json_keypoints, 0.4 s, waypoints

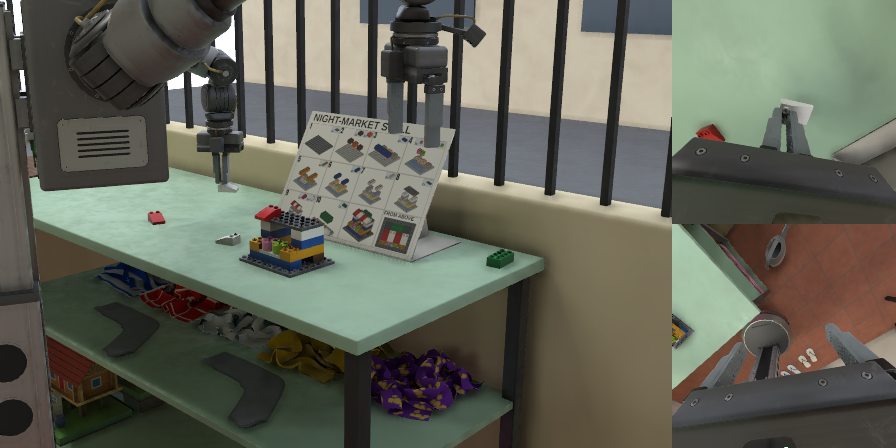R 458 -292 363, 0 0 -100, 0 -100 0, 110. L 398 709 86, 1 1 -100, 89 -46 0, 9. Base. Camera -44 -1346 560, 33 90 -27, 94 -34 0
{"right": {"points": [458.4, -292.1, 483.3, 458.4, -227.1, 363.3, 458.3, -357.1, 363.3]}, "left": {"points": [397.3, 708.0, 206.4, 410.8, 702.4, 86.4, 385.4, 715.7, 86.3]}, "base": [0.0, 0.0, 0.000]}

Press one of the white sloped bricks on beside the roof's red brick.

{"right": {"points": [459.2, -292.0, 483.0, 459.1, -227.1, 363.0, 459.0, -357.1, 363.1]}, "left": {"points": [405.2, 623.6, 228.0, 411.1, 615.7, 108.0, 398.9, 631.6, 108.0]}}
